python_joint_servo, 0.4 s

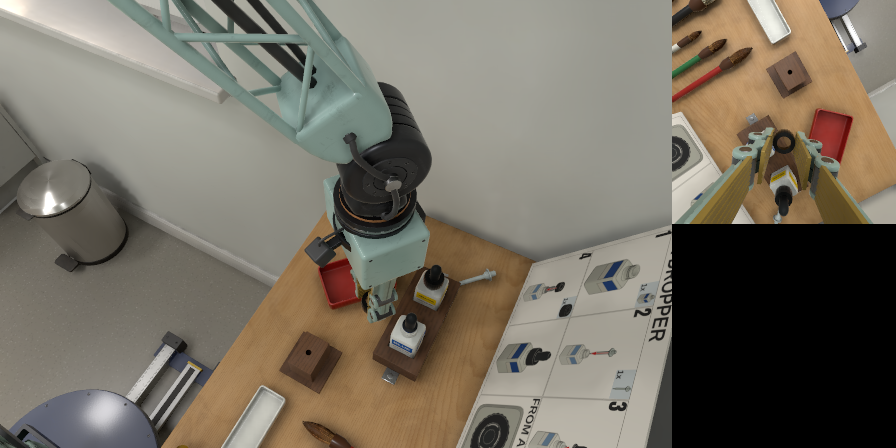R joints -43 48 100 -1 32 -8, 612 548 1004, 1 0 -100, -78 62 -1, 32. Torso joints 285. Camera 748 260 1689, -31 46 -83, 87 49 -4
arm.servo_j([-0.758, 0.832, 1.750, -0.012, 0.555, -0.135])
arm.gripper.move(0.032)
torso.move(0.285)

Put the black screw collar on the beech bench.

arm.servo_j([-0.771, 0.907, 1.784, -0.006, 0.453, 0.182])
arm.gripper.move(0.022)
